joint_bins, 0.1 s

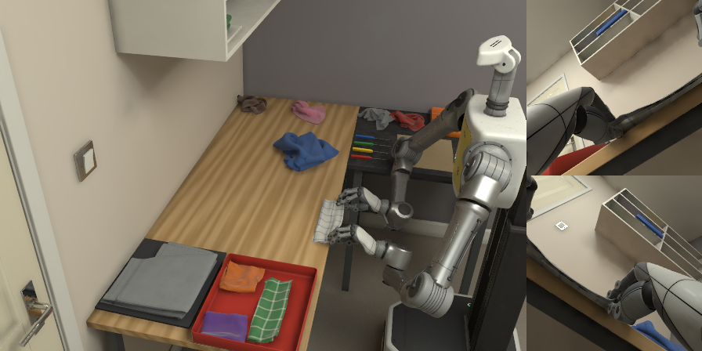R joints 31 31 -94 97 -73 -96 114, 509 -56 12, 92 0 -39, 39 0 92, 0, tips 18 46 133, 29 57 137, 6 58 136, -11 51 131. L joints 19 45 -80 103 -81 -83 121, 508 170 13, 92 0 -39, -39 0 -92, 0, tips 18 -46 135, 18 -61 137, 6 -60 136, -11 -51 131. Torso joints 679. Base. Camera 386 1668 1195, 21 -82 -53, -97 -25 0

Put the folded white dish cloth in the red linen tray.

128 130 130 136 134 130 122 0 128 128 128 128 128 128 128 128 128 128 128 128 128 131 130 137 136 132 120 0 128 128 128 128 128 128 128 128 128 128 128 128 128 128 128 128
